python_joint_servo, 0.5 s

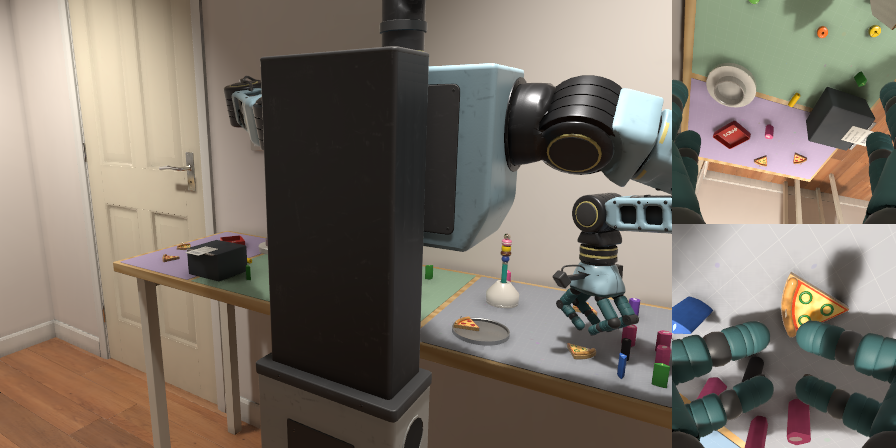R joints 39 68 -67 127 60 -85 4, 329 -252 844, -4 -6 -100, 59 81 -7, 13, tips 19 -15 109, 19 14 109, -19 15 109, -19 -14 109. L joints 103 61 -91 67 -98 106 -157, 510 499 1101, -6 16 -99, -94 -34 0, 112, tips 19 66 131, 19 -66 131, -19 -66 131, -19 66 131. Torso joints 731. Base. Camera -624 -338 1245, 81 54 -22, 56 -83 -1
right.servo_j([0.677, 1.187, -1.177, 2.225, 1.055, -1.477, 0.073])
right.gripper.move(0.013)
right.move_thumb(0.019, -0.015, 0.109)
right.move_index(0.019, 0.014, 0.109)
right.move_middle(-0.019, 0.015, 0.109)
right.move_ring(-0.019, -0.014, 0.109)
left.servo_j([1.795, 1.073, -1.580, 1.166, -1.707, 1.852, -2.742])
left.gripper.move(0.112)
left.move_thumb(0.019, 0.066, 0.131)
left.move_index(0.019, -0.066, 0.131)
left.move_middle(-0.019, -0.066, 0.131)
left.move_ring(-0.019, 0.066, 0.131)
torso.move(0.731)
base.move(0.000, 0.000, 0.000)

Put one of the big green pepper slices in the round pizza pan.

right.servo_j([0.625, 1.104, -1.237, 2.146, 0.955, -1.454, 0.096])
right.move_middle(-0.019, 0.014, 0.109)
